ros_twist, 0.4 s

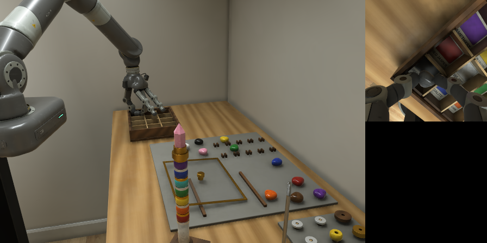R 308 570 59, 2 -1 -100, 84 -54 2, 24, tips 0 -24 175, 30 126 155, 0 24 176, -30 126 155. Base. Camera 555 -752 486, -3 94 -35, 100 2 -3

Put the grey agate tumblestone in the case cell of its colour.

twist: {linear: {x: 0.000, y: 0.000, z: 0.000}, angular: {x: 0.00, y: 0.00, z: 0.00}}
gripper: {position: 0.025}
thumb: {thumb_x: 0.000, thumb_y: -0.029, thumb_z: 0.010}
index: {index_x: 0.000, index_y: 0.000, index_z: 0.000}
middle: {middle_x: 0.000, middle_y: 0.042, middle_z: 0.014}
ring: {ring_x: 0.000, ring_y: 0.000, ring_z: 0.000}
cmd_vel: {linear: {x: 0.000, y: 0.000}, angular: {z: 0.000}}
